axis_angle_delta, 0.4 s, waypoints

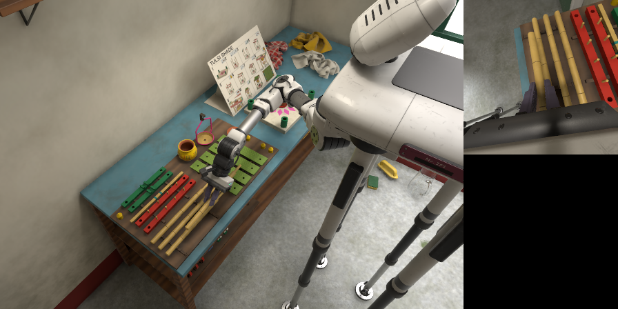R 535 271 102, 0 56 -83, 100 -2 -1, 16. Base. Camera 53 775 1189, 38 -52 -76, -81 -59 -1

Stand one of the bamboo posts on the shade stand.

position: 3.2 -14.4 2.6; rotation: -1.00 0.04 -0.01 8.5; gripper: 0.0
base: 0.0 0.0 0.0
